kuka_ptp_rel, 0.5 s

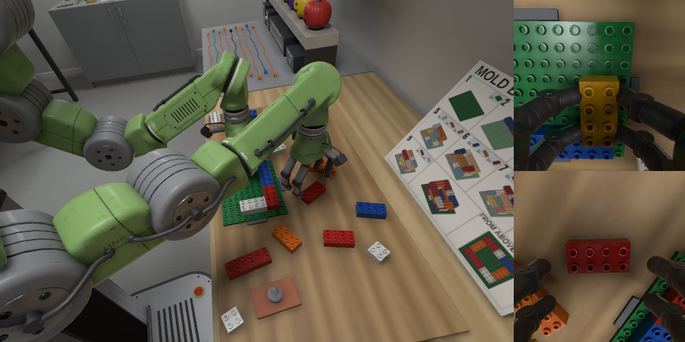R joints -25 16 53 31 137 124 -38, 557 24 859, 0 0 -100, -94 -33 0, 81, tips 19 -49 147, 18 49 147, -18 48 147, -18 -49 147. L joints -7 -20 53 84 109 161 15, 430 151 857, -1 -1 -100, 19 98 -1, 25, tips 19 20 146, 18 -21 146, -18 -20 146, -18 20 146. Torso joints 696. Base. Camera 329 -362 1356, 17 67 -72, 94 -34 -9

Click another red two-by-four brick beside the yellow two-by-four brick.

R: PTP_REL {A1 0.02, A2 0.11, A3 0.10, A4 -0.11, A5 -0.10, A6 0.19, A7 -0.13}
R: GRIP(81.7)
L: PTP_REL {A1 0.18, A2 -0.19, A3 -1.90, A4 -0.70, A5 8.11, A6 -8.96, A7 7.25}
L: GRIP(9.7)
SET_torso({t1 -1.5})
